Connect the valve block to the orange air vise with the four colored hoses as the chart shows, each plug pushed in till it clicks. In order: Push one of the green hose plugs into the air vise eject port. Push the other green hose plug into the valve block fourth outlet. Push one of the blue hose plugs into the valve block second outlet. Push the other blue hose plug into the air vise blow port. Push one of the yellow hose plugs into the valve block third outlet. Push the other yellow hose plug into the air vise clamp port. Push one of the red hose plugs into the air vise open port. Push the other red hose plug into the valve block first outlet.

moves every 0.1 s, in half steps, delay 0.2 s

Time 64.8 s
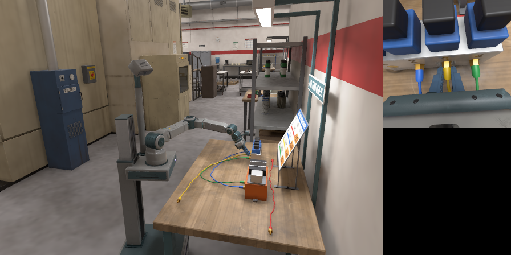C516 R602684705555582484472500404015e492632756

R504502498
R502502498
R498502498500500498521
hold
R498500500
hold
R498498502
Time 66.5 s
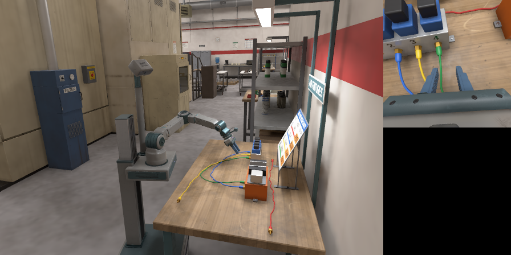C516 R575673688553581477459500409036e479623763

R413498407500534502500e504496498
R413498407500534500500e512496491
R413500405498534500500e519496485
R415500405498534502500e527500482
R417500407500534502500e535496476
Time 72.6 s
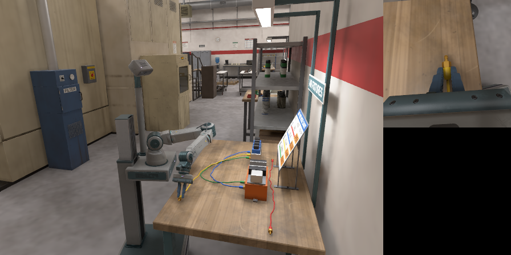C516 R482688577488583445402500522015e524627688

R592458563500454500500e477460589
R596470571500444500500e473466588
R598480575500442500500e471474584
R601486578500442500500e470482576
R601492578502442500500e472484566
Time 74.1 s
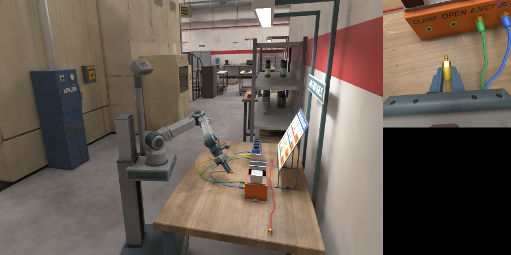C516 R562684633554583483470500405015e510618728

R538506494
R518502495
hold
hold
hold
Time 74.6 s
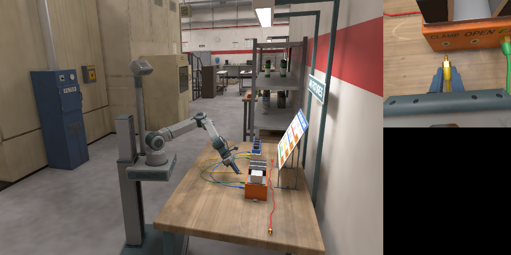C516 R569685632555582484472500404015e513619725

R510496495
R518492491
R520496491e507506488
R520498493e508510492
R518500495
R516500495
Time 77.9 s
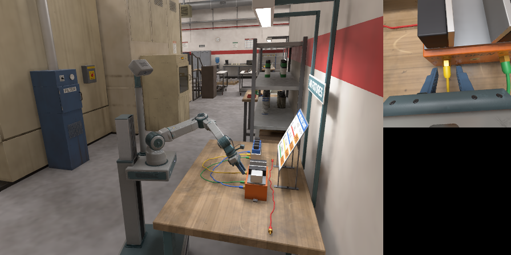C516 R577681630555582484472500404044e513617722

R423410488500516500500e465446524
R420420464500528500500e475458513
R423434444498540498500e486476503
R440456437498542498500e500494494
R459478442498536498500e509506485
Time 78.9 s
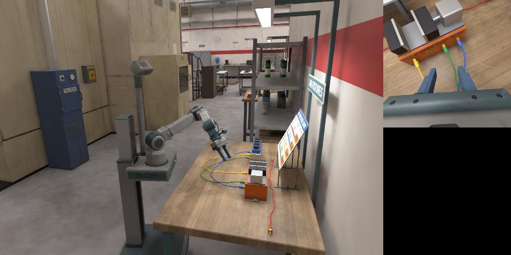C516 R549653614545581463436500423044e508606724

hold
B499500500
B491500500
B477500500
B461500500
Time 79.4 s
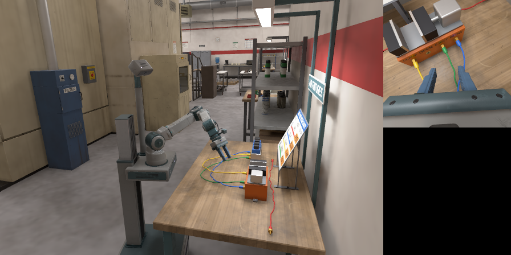C516 R548653615545581462435500424044e506606724

B451500501
B447500501
B449500501
B457500500
B471500500
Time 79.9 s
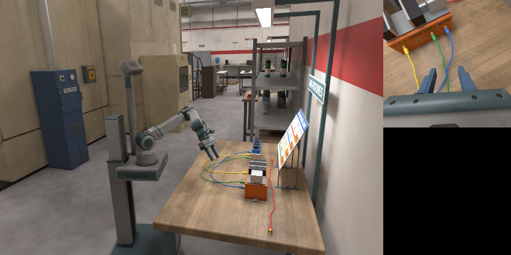C516 R522653617545581462435500424044e481606727

B487500500
B498500496
B501500488
B501500478
R498500496 B500500469
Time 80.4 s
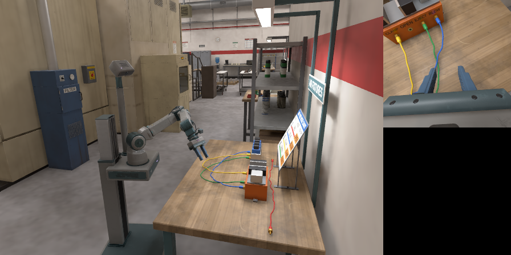C516 R514653617545581462435500424044e474606726

B500500461
R500500498 B500500454
B500500447
B500500440
R498500498 B500500434
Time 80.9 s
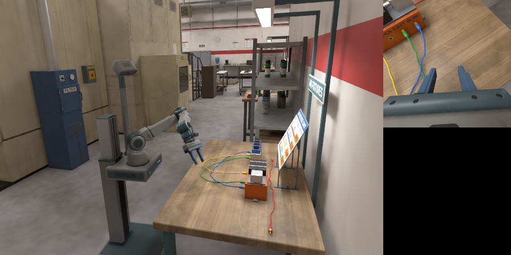C516 R503653599539581456425500434044e479606711

B500500430
B500500426
B500500422
B500500419
B500500417
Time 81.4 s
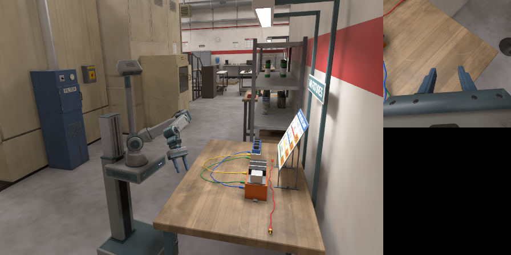C516 R476653571526581447411500455044e482606684

B500500417
B500500418
B500500420
B500500423
B500500426
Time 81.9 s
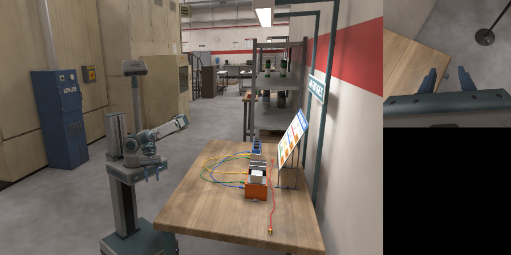C516 R431653546507581442401500488044e476606654

B500500431
B500500436
B500500443
B500500450
B500500457
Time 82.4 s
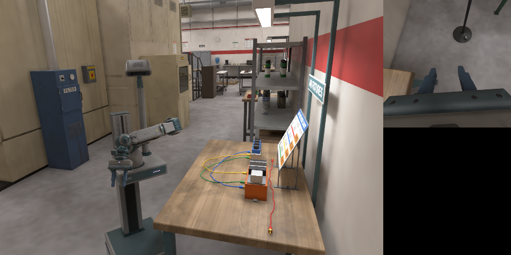C516 R393653538492581442401500513044e464606631

R502500500 B500500465
B500500474
B500500483
R502498500 B500500491
B501500500
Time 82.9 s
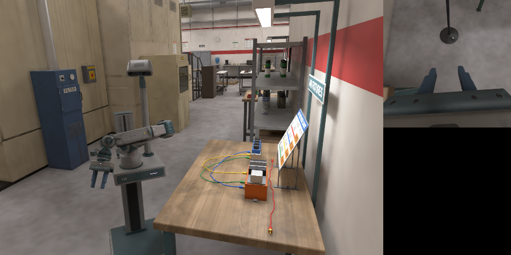C516 R376653538486581443403500525044e456606622

R502500500 B505500511
B509500522
B513500532
R502500502 B518501541
B522501549
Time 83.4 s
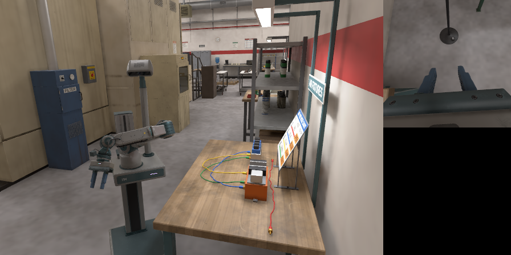C516 R382653535487581443402500522044e461606622

B525501556
R502500500 B528502562
B530502569
R504500500500498500500 B532502573
R500500500 B534503575
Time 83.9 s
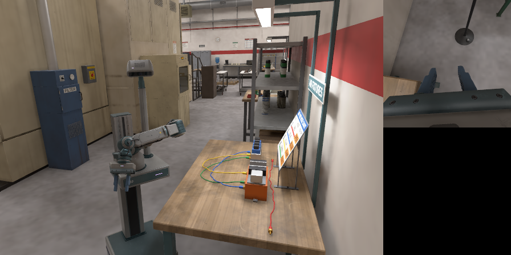C516 R425653526501581441400500498044e480606629

B536503579
B536503579
B535503578
B535503577
B534503574
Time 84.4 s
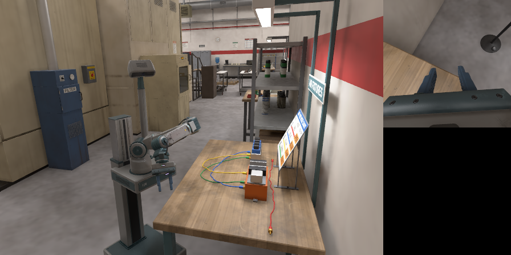C516 R475653528517581444404500471044e502606644

B532502570
B529502564
B526502558
B523502552
B520501543
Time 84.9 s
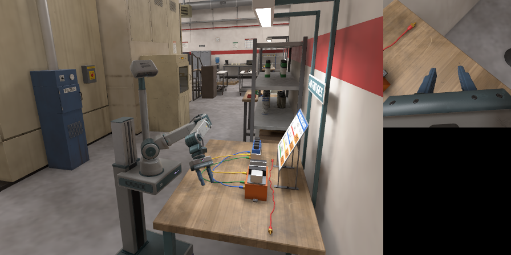C516 R522653544532581451416500446044e517606662

R498500498 B516501534
B511501525
B507501516
R498498498 B503501507
R498498498500502500500
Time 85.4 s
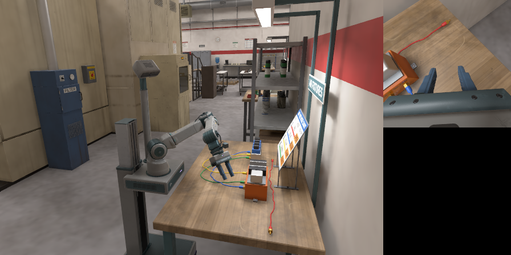C516 R545653556538581455424500435044e523606671

hold
R500500500
hold
hold
hold
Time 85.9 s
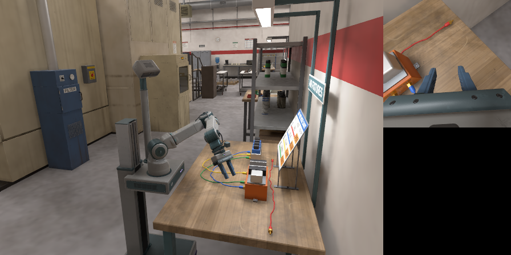C516 R545653556538581455424500435044e523606671

B500500500
R506500496498500500500
R517498483494498498500
R532498466488494497500e507502482
R549498449480492495500e509502473
R565496436474490493500e512506467
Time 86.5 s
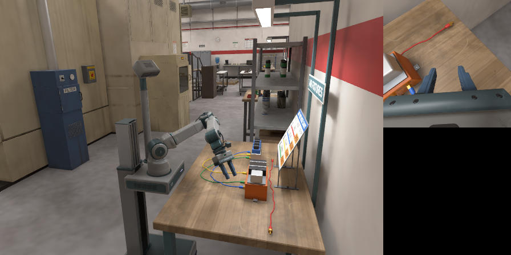C516 R548653554539579453424499435044e524607669

R578494426469490492500e514510459
R585496417465494490500e515512451
R589496411463496486500e515514445
R589496409463500484500e514516437
R579502407465508484500e512516433
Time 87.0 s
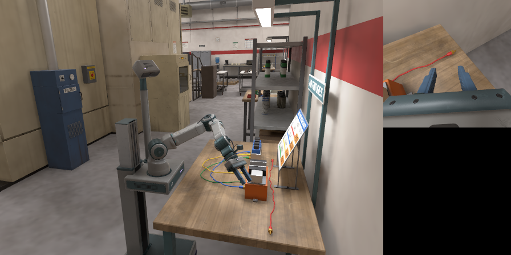C516 R568652534548561437429485431044e527609657

R565508410471516484500e510518429
R549518415479524483500e508522427
R532530422487532483500e506524426
R512542431495536486500e502522426
R497556442507540490500
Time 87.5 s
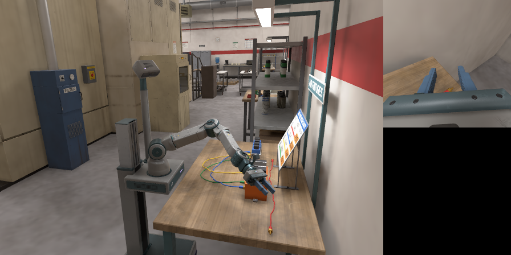C516 R586655508542534416415481450044e530613636

R488570459520540493500e494520426
R485574475528538494500e490518432
R486576493534532496500e486514437
R488572507538526498500e485510441
R493564518540522498500e483508447
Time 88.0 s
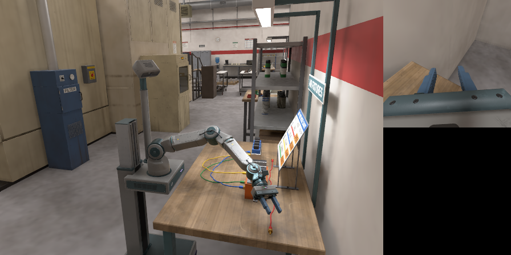C516 R584674498513549414402492481044e528619617

R499554526540516498500e483506453
R502542528536510498500e486506461
R503530526530506496500e488504471
R505520520522502497500e491502478
R505510512514500499500
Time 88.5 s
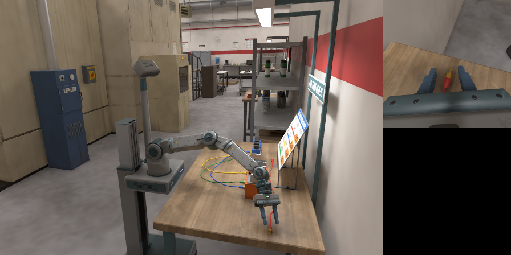C516 R583687504504573432400498493044e524621606

R500504506
hold
hold
hold
hold
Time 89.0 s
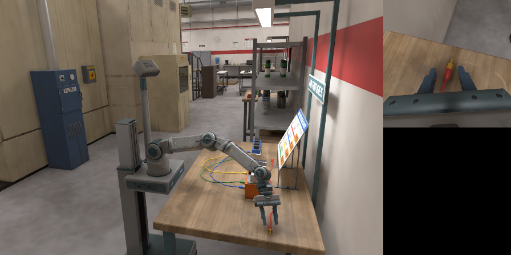C516 R584689506504579438400500493044e523621604

R500504498500502500500
R500508498
R498512496
R500510498500502498500
R500510498
R500510498
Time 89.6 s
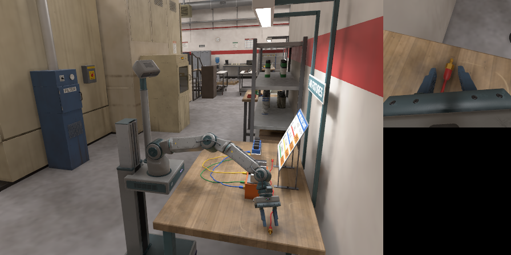C516 R584691505504579438400500495044e523623603

R500510500
R500512500
R500512500
R500512500
R500510500
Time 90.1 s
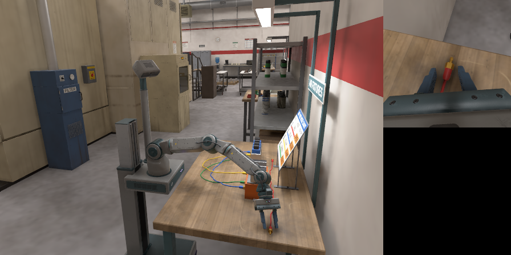C516 R584694505504579438400500495044e524625603

R500510500
R500514500
R500500500
hold
hold
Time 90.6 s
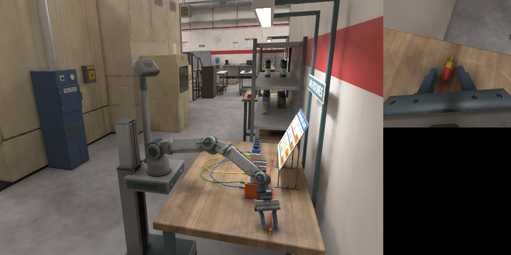C516 R584695505503579438400500495044e524625603

hold
hold
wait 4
R500500500500500500460
R500500500500500500460
R500500500500500500474
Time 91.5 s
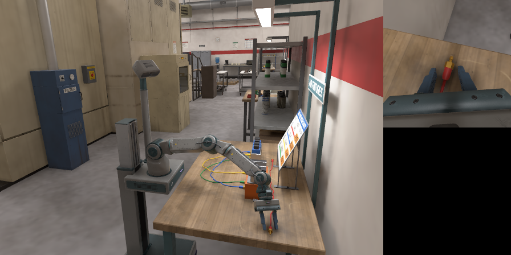C516 R584695505504579438400500495026e524625603

hold
R500492500
R500482500
R500456500498496500500
R498422502496492500500
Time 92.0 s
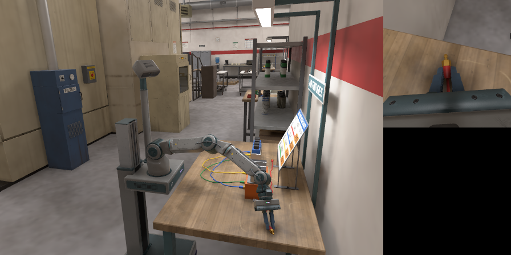C516 R584693505504579438400500495014e524624603

R500394504494490500500
R502382506494486500500
R504382508492484500500
R507380512490484499500
R509380516488482497500
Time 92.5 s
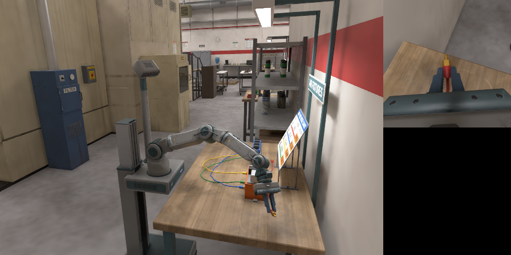C516 R584666506511575435401500483014e519606608

R511382519488480497500
R513384523488480497500
R518384529486478495500
R520386535486478495500
R522386541486476495500
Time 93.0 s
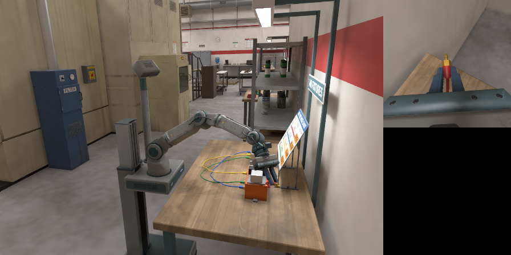C516 R588634512526566430406500465014e511587616

R527390547488476493500
R527394553488476493500
R529398560488476493500
R532402566490476493500
R534406570490476493500
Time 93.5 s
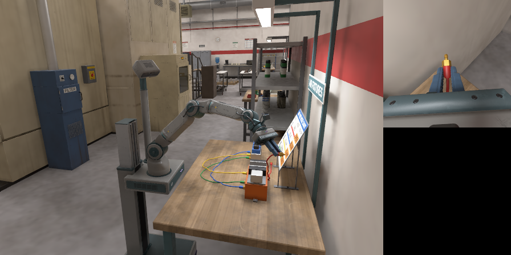C516 R595604526546555430417500445014e501574624

R534410576489476491500
R535414580491476490500
R533416584492474492500
R531420586494474492500
R529422591493476490500
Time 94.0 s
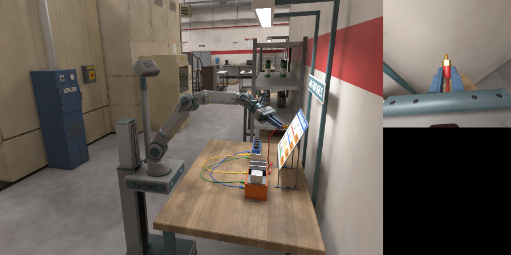C516 R605577550567544440433500425014e493566630

R527426595493476490500
R525428597494476492500
R520428599496476492500
R516430601498474492500
R512432604498474492500
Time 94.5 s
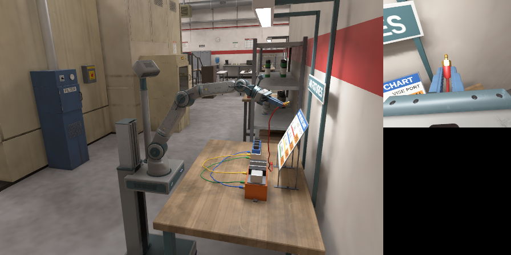C516 R611557576582535455452500412014e486562635

R506432602496474492500
R500434604498472492500
R492434605500472492500
R486436603500470492500
R478436603498468494500
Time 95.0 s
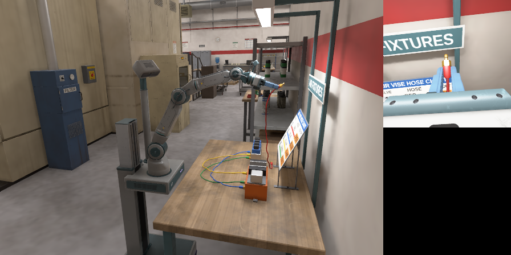C516 R612541602592529474473500404014e480558638

R468436600500468496500
R457434597500466496500
R447436591500464496500
R435438584502462498500
R422440578502462500500
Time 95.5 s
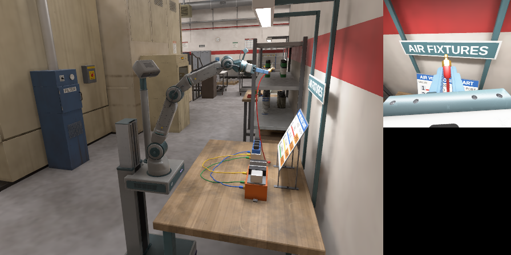C516 R602523629597524504504500400014e471555638

R414446571500462502500
R408454567498462504500
R401460564498462506500
R397468560498462508500
R395474558496464508500
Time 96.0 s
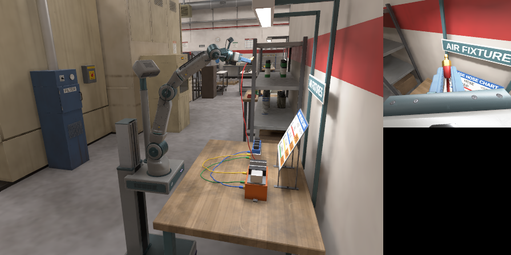C516 R578509649589526537538500408014e461552639

R393480558494466508500
R391484560495466510500
R401490554495470510500
R418494543494476508500
R442496529496482506500
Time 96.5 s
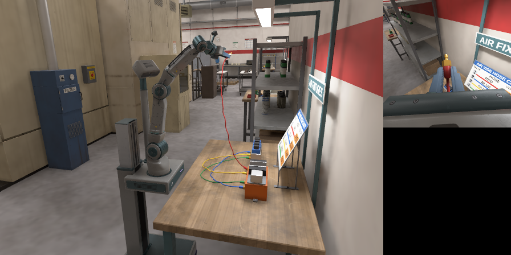C516 R547504667570535562567500425014e451550641

R467500516498490504500
R486502505498496502500
hold
R500500500
hold
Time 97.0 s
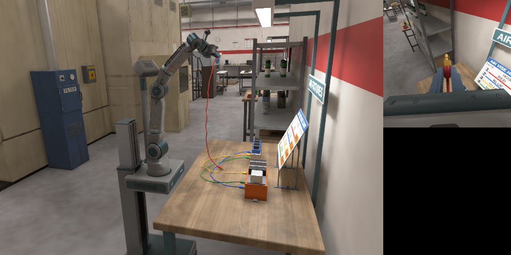C516 R540504671565538566572500430014e449550642

hold
hold
hold
hold
hold
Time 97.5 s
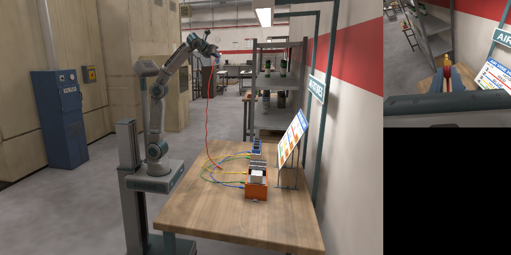C516 R541504671565538566572500430014e449550642

hold
hold
hold
hold
hold
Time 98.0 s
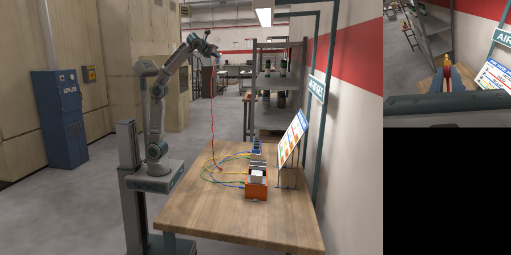C516 R541504671565538566572500430014e449550642

hold
hold
hold
hold
hold
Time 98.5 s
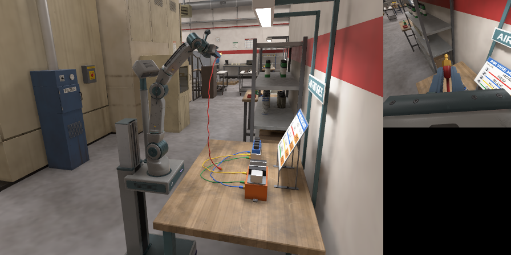C516 R541504671565538566572500430014e449550642

hold
hold
hold
hold
hold
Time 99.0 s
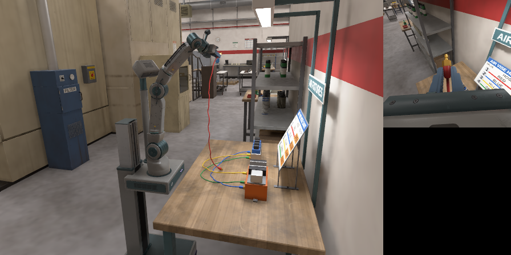C516 R541504671565538566572500430014e449550642

R498512496500500502500
R494530492496502504500
R487562483492504506500
R481592475489506511500
R478610471487510513500
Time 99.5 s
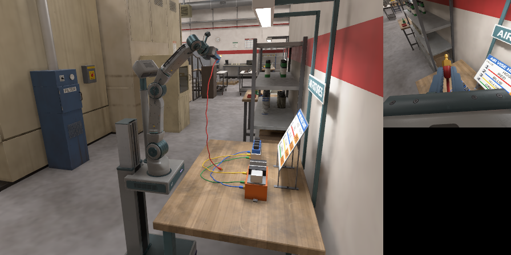C516 R540511669565541564571500429014e442549645

R480620469485512515500
R484622467487512517500
R486622465487512517500
R488622465487514515500
R490622468489516513500
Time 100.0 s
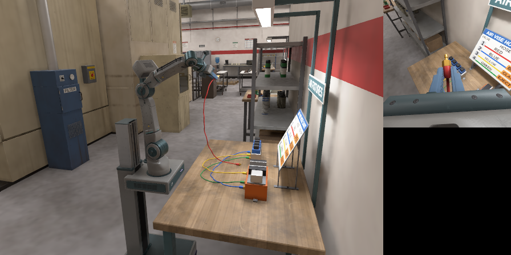C516 R535543660564556552563500422014e424551653

R494620468491518513500
R498620466491520515500
R500622466493522512500
R502620466493524510500
R506618466495524510500
